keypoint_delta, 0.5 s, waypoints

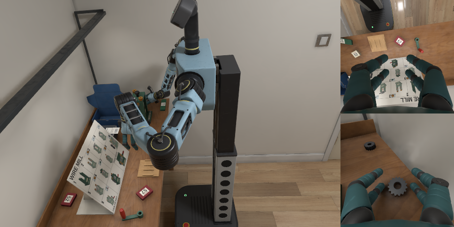R -286 1064 1644, -73 50 46, 54 0 84, 58, tips 18 -37 131, 19 37 131, -19 37 131, -19 -37 131. L -225 756 823, 1 100 0, -19 0 -98, 37, tips 19 27 131, 19 -26 131, -19 -26 131, -19 26 131. Base. Camera 1897, -5 59 80, 100 8 0

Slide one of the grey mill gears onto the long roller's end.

R498503501512502515492502484t500512500i500488500m500488500r500512500 L500500500500500496501500505i500500500m500500500r500499500 B500500500
